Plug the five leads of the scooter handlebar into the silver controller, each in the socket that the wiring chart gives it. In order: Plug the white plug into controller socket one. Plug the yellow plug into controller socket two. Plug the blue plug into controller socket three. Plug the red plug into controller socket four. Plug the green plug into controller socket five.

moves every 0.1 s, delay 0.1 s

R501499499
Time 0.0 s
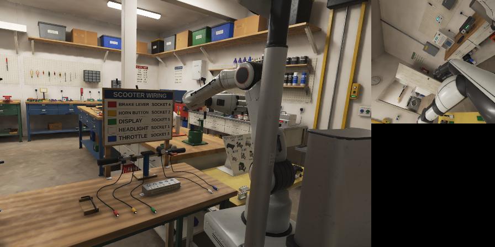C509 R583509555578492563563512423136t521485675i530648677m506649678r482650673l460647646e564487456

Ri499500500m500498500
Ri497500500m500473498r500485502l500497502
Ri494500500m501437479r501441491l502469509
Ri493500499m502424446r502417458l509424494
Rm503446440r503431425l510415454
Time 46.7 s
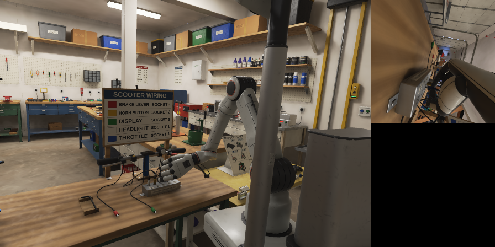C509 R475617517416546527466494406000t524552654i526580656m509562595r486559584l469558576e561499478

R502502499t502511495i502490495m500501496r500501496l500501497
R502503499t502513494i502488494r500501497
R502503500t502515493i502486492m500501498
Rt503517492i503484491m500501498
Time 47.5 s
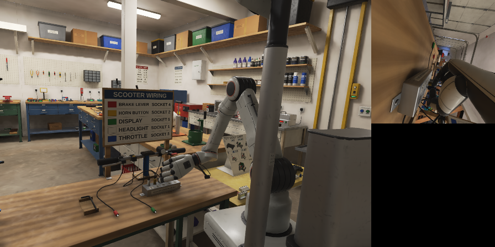C509 R475617517415546527466494406000t524553654i526580656m509564589r486561580l469560572e561500479

hold
R501505499
R501506500
R501507500
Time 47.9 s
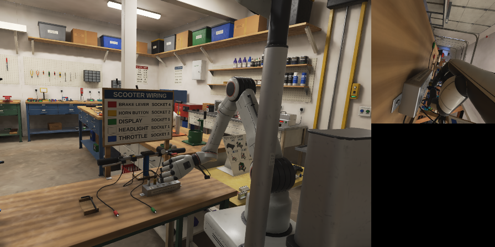C509 R475618517415546527466494406000t523554654i526580656m509564589r486561580l469560572e560500479

R501508499
R501508499
hold
R502506499
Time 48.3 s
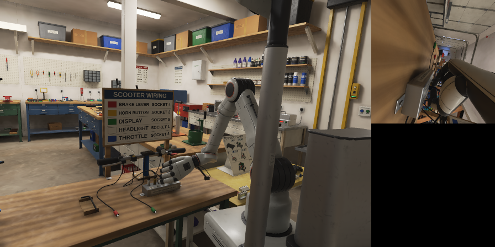C509 R475619517415546527466494406000t522554653i526580656m509564589r486561580l469560572e560501480

Rt507518491i504480488
Rt506519490
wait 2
R502502498t505515493i502484491
R501499498t505511495i501487493
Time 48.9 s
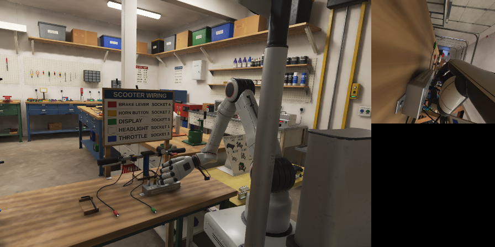C509 R475620517415546527466494406000t521554653i527581657m509564589r486561580l469560572e560501480

R501497498t505509496i501489494
Rt505508496i502491495
Rt504507497i502492496
Rt503507497i501493496
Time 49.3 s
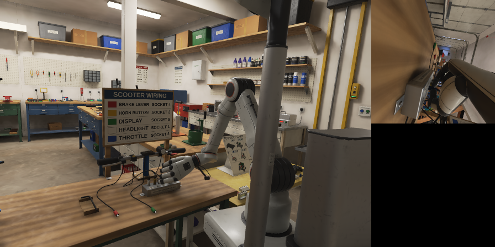C509 R475619517416546527466494406000t523553654i526580657m509564589r486561580l469560572e560500480

Rt502506497
Rt501503498i500496498
Rt501502499i500498499
Rt500501500i500499500
Rt500500501i500501500
R501500499t500499500i500501500
Rt500498500i500502500
Rt500498500i500503500
